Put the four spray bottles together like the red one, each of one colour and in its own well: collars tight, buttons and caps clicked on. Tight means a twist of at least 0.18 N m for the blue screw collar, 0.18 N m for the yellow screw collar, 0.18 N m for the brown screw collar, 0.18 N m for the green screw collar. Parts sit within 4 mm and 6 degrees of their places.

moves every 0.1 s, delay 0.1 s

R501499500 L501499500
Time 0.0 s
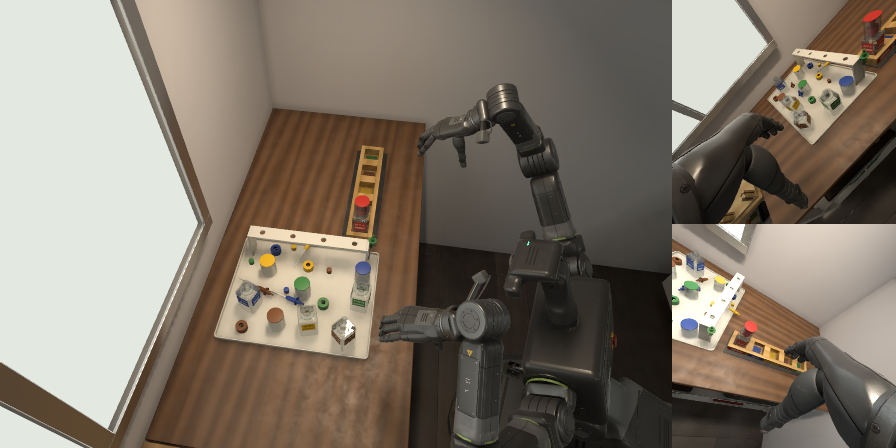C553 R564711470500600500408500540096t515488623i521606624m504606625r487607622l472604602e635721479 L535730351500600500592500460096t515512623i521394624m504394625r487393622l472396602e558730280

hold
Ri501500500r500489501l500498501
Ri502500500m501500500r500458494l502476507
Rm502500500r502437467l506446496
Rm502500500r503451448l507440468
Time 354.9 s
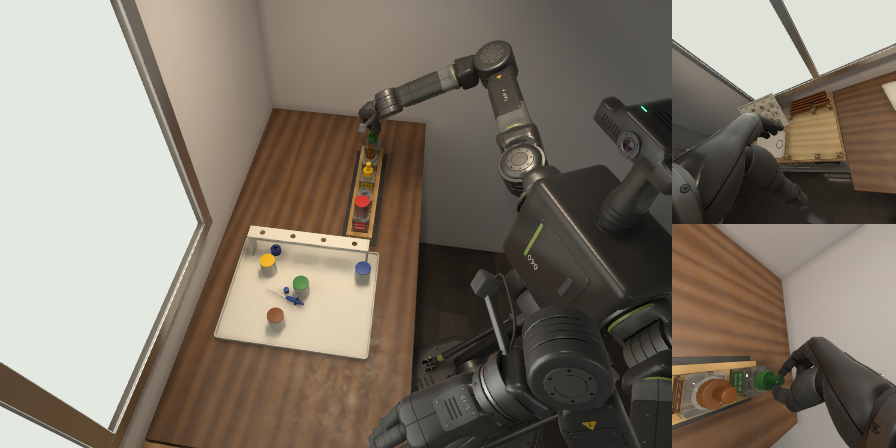C553 R524753547527594521434503575009t516529624i516562626m506544564r490542557l478541552e596668508 L520650285500600500596500529096t515512623i521394624m504394625r487393622l472396602e586657257

R500497498t499497500m500498505r500497505l501498505
R501494499t499500500m500499507r500499506l501500503
R500489499m500500504l500501503
R500482499m500501504r500501503l500500502
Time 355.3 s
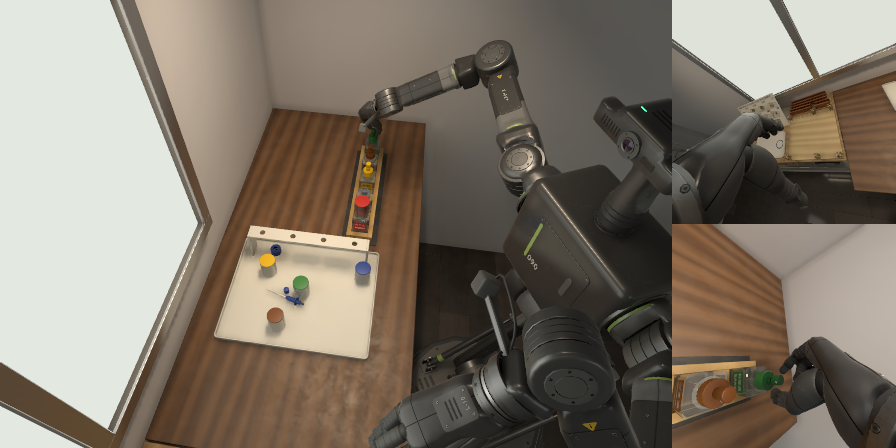C553 R524751547527594521434503575014t515526624i516567626m506543571r490540563l478541556e597667508 L520650285500600500596500529096t515512623i521394624m504394625r487393622l472396602e586657257

R500479499m500500502r500500502
R501482499m500500502
R500487499m500500502r500500501l500500501
R500493499r500500501
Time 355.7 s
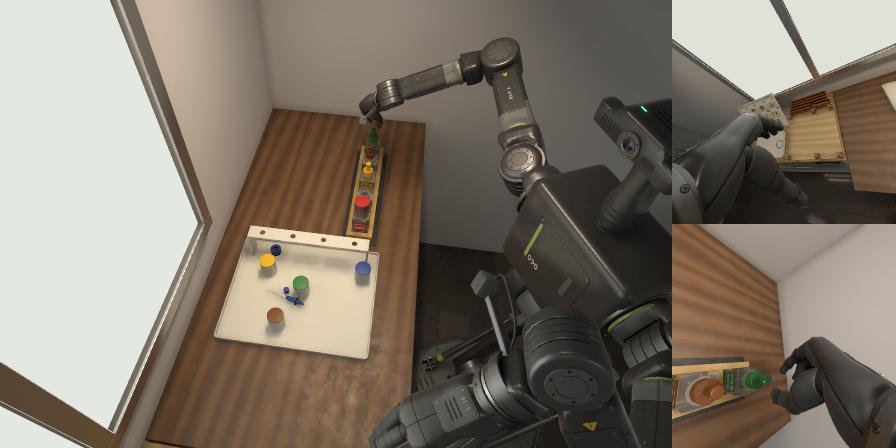C553 R524744547527594521434503575014t515526624i516567626m506543573r490540565l478540558e599665508 L520650285500600500596500529096t515512623i521394624m504394625r487393622l472396602e586657257

hold
Rl501499501
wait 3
R499499498
hold
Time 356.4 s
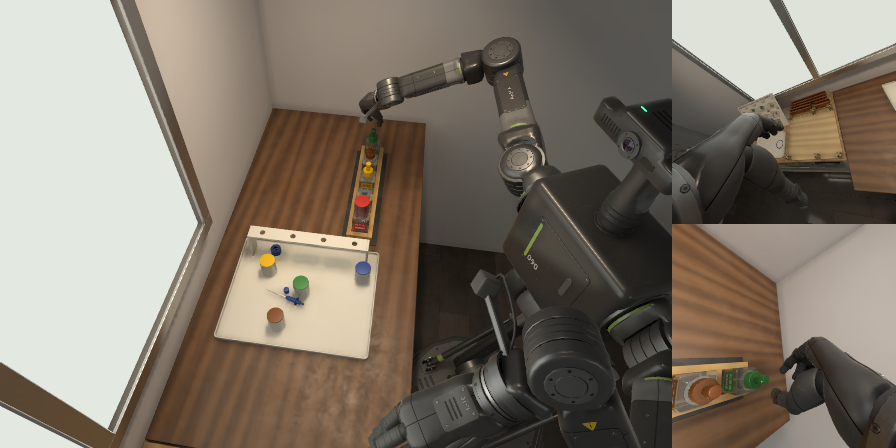C553 R524744547527594521434503575014t515526624i516567626m506543574r490540566l479539559e599665508 L520650285500600500596500529096t515512623i521394624m504394625r487393622l472396602e586657257

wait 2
Ri499501500
Rt500494501i500509501m499501508
Rt500480503i500522502m498508528
Rt500469500i507531499m498535545
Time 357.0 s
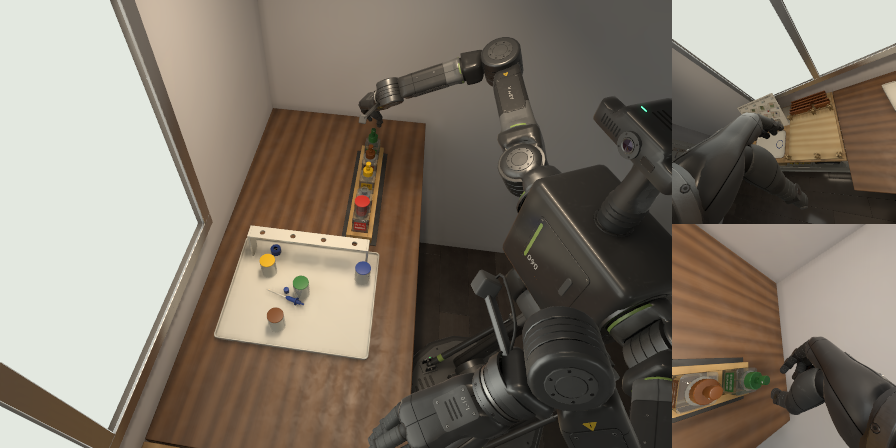C553 R524744546527594521434503575020t515523625i515573627m506543580r490540566l479539559e599665508 L520650285500600500596500529096t515512623i521394624m504394625r487393622l472396602e586657257

Rt500470497i505525498m498555539
Rt500481496i507516497m501549520
Rm503529503
Rm502512499
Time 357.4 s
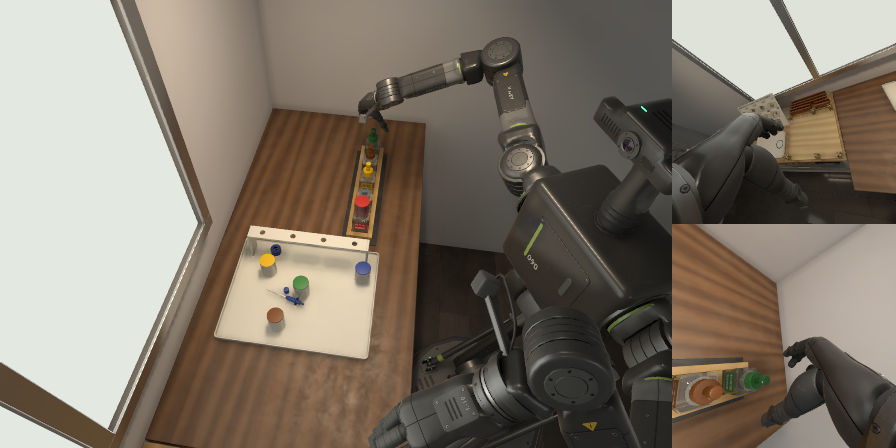C553 R524744546527594521434503575096t515490624i522605625m505599626r490540566l479539559e599665508 L520650285500600500596500529096t515512623i521394624m504394625r487393622l472396602e586657257

hold
hold
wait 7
R496498494500499500500t500507501i500496501m500497500
R492497487499496501500t500513501i500490501m500492500
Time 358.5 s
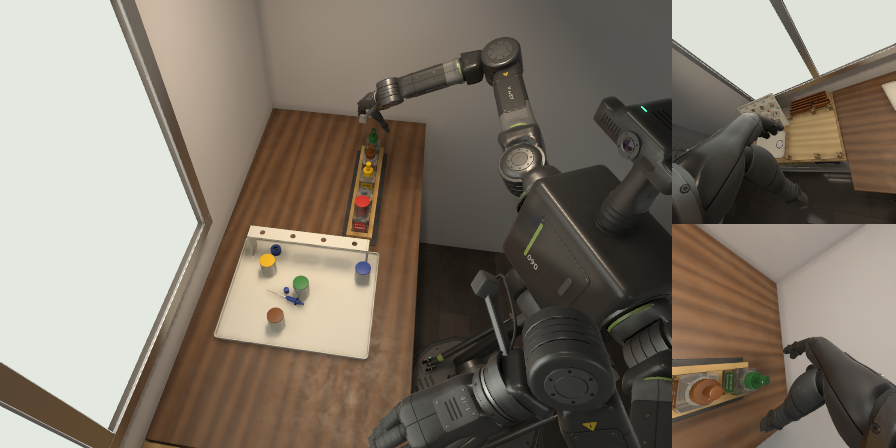C553 R524744546527594521434503575096t515488623i524605624m506606625r490540566l479539559e599665508 L520650285500600500596500529096t515512623i521394624m504394625r487393622l472396602e586657257

R484496475499492501500t500516501i500486501m500487500
R478496466498488502500t500513500i500489500m500488500
R472498457498485502500t500506500i500489500m500488500
R470500454497484503500t500506500i500496500m500495500
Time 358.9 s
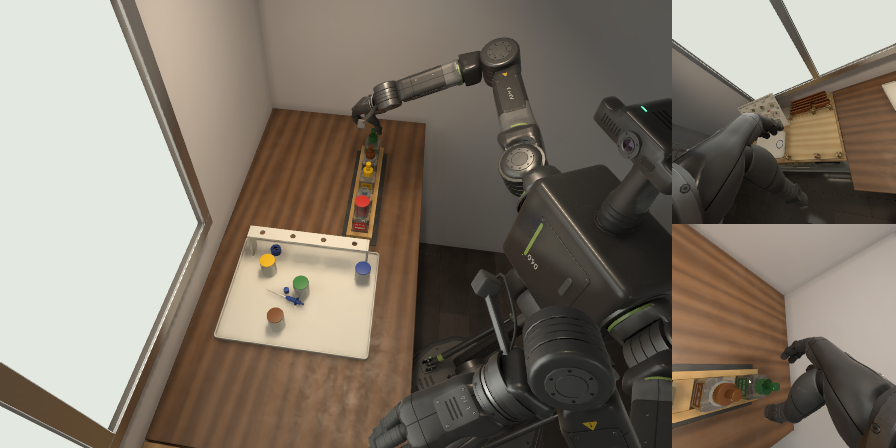C553 R517743536522595522424503565069t515506624i524590626m506592625r490540566l479539559e597666508 L520650285500600500596500529096t515512623i521394624m504394625r487393622l472396602e586657257

R469501452497484503500i500496500m500495500
R469502453497484502500t500504500i500500499m500499500
R469502453496483502500t500511500i500495500m500495500r500500498l500500499
R469503453496483502500t500501500i500499500m500499500r500499500l500500501
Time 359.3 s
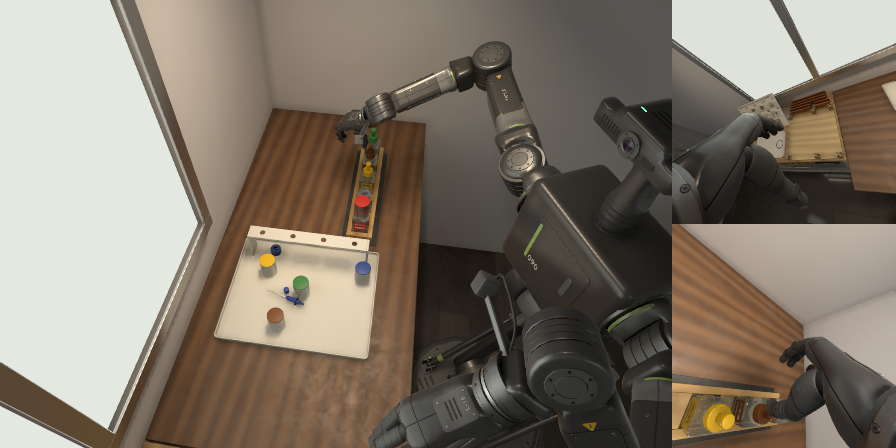C553 R503744516514596522411502546059t515511624i524585625m506586625r490540566l479539559e591670508 L520650285500600500596500529096t515512623i521394624m504394625r487393622l472396602e586657257

R469502452496483502500t500497500i500499500m500498500r500500501l500500501
R470502453496483502500r500500501
R470503453496484502500
R469503453496484502500
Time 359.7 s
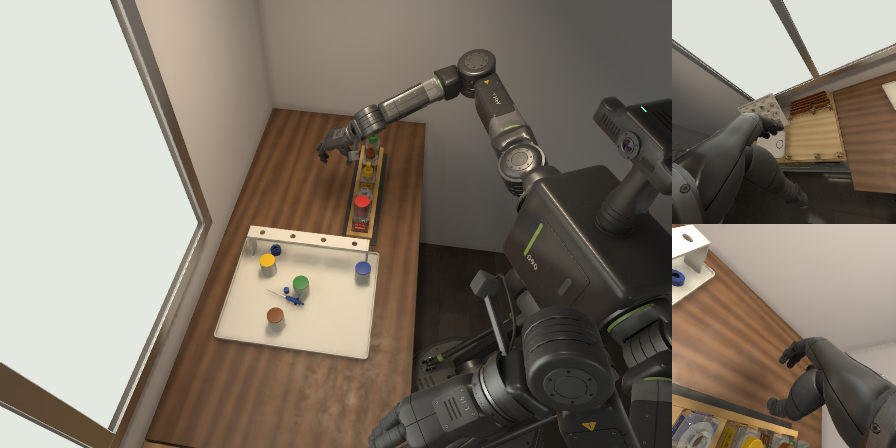C553 R490745497507598519403502523057t515511624i524583625m506584625r490540566l479539560e581676507 L520650285500600500596500529096t515512623i521394624m504394625r487393622l472396602e586657257

R469503453496483501500
R470503454496483501500
R469503453496483501500
R469503453496484500500
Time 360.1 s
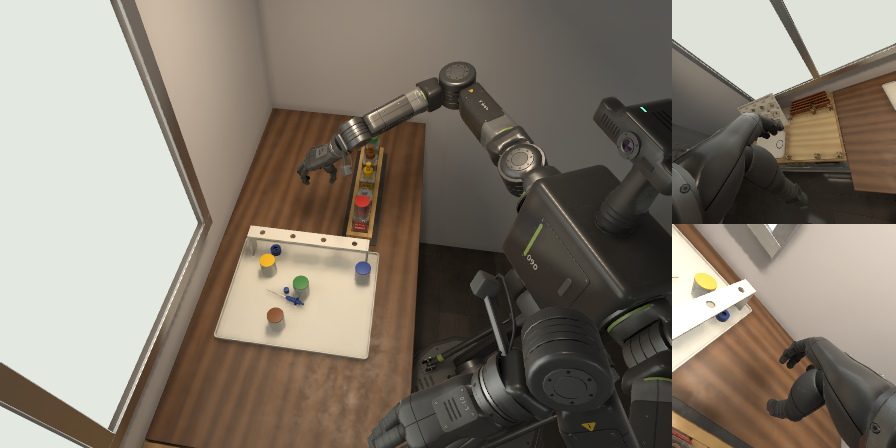C553 R477747477501599514400502499058t515510624i524583625m506584625r490540566l479539560e568684504 L520650285500600500596500529096t515512623i521394624m504394625r487393622l472396602e586657257

R469503454496484500500
R470503454496484500500e466515481
R470502454496483500500
R469502454496483500500
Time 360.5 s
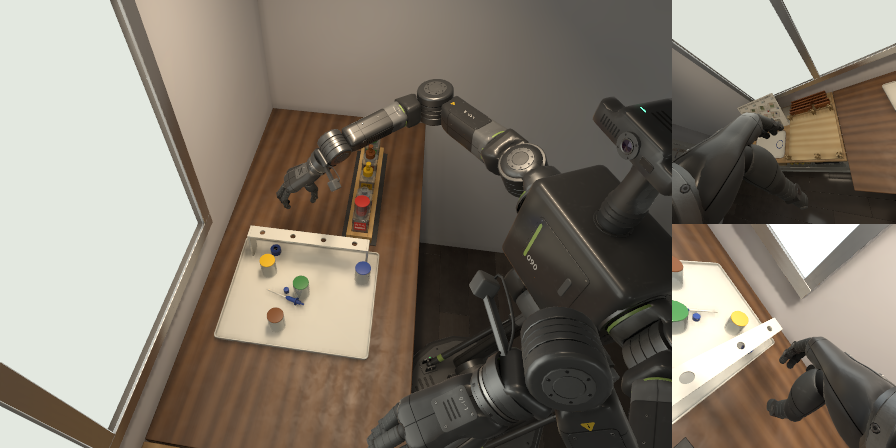C553 R464749458500600509403502475058t515510624i524583625m506584625r490540566l479539560e554691496 L520650285501600500596500529096t515512623i521394624m504394625r487393622l472396602e586657257

R470504454496484500500
R470506455496484500500
R472513458497485499500
R476521463497487499500
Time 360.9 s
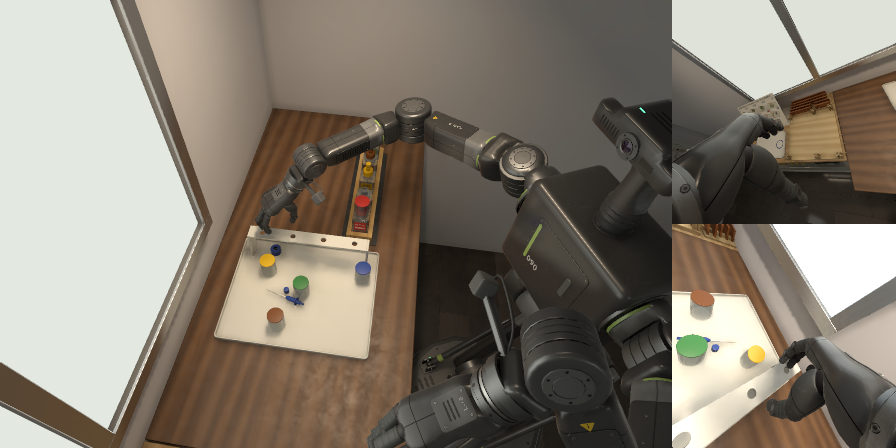C553 R450752439499600503412501453058t515510624i524583625m506584625r490540566l479539560e539698482 L520650284501600500596500529096t515512623i521394624m504394625r487393622l472396602e586657257

R483527471498490500500
R489530482499493501500
R495524491
R499515496500499500500
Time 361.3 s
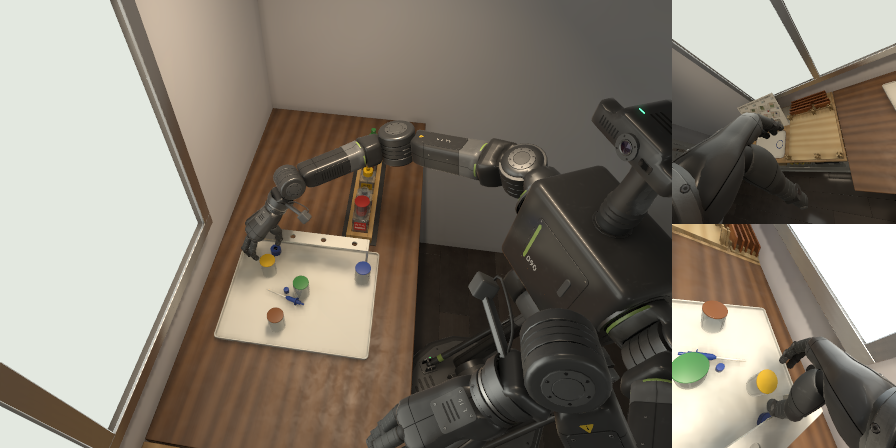C553 R443764428500600500419500441058t515510624i524583625m506584625r490540566l479539560e533705471 L520650284501600500596500529096t515512623i521394624m504394625r487393622l472396602e586657257

R500506499
hold
R501499500
hold
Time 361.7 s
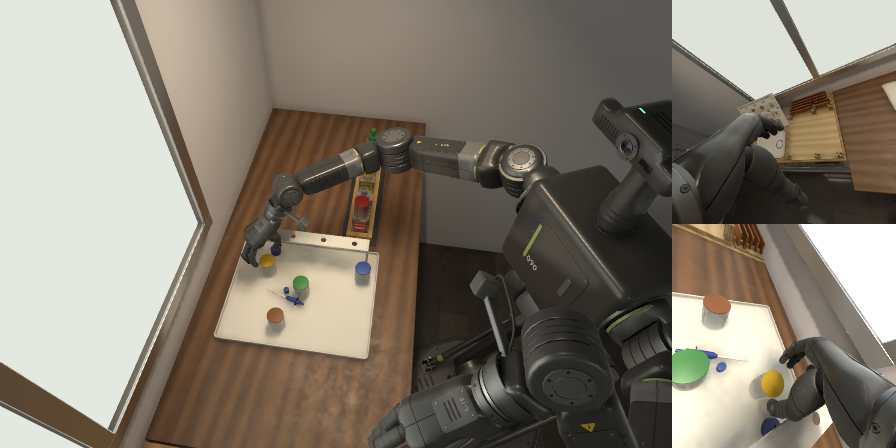C553 R443767427500600500419501441058t515510624i524583625m506584625r490540566l479539560e533705470 L520650284501600500596500529096t515512623i521394624m504394625r487393622l472396602e586657257

hold
hold
hold
R502498500
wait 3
R501503500
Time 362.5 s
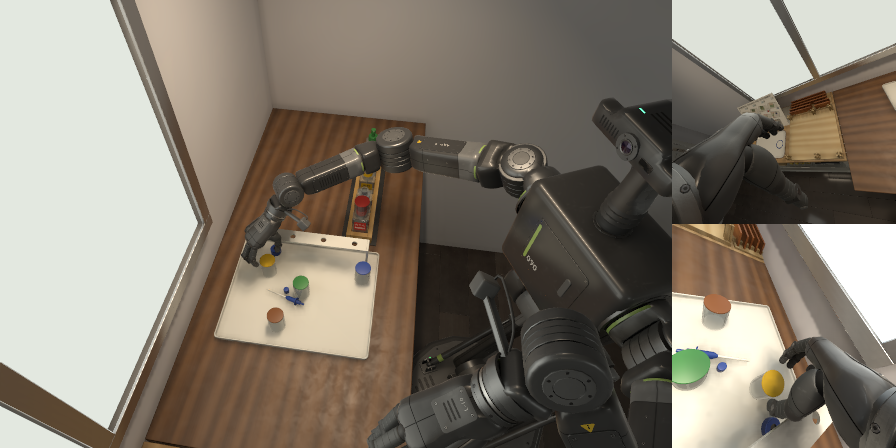C553 R443767427500600500419501441058t515510624i524583625m506584625r490540566l479539560e533705470 L520650284501600500596500529096t515512623i521394624m504394625r487393622l472396602e586657257

R501507500
R502513500
R501515500t500503500i500497500m500497500
R501512500t500505500i500495500m500495500
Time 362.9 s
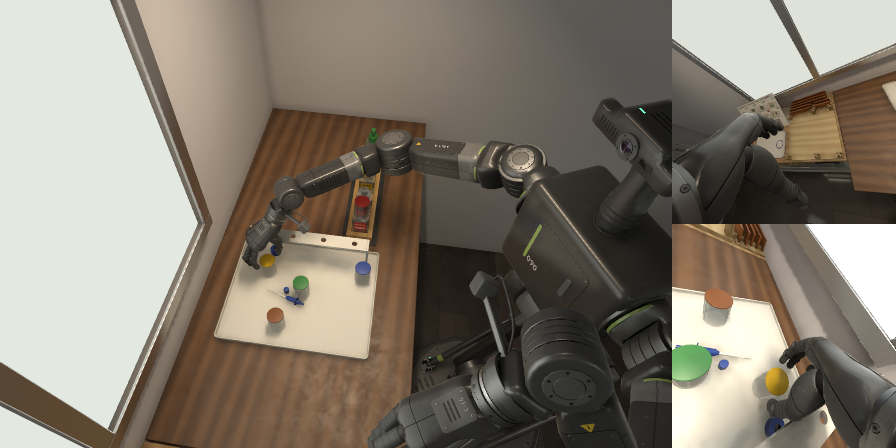C553 R443772428501600500419501441057t515511624i524583625m506583625r490540566l479539560e533708469 L520650284501600500596500529096t515512623i521394624m504394625r487393622l472396602e586657257

R501507499t500505500i500495500m500495500
R501503499500499501500t500504500i500495500m500495500
Rt500504500i500495500m500495500
Rt500504500i500495500m500495500
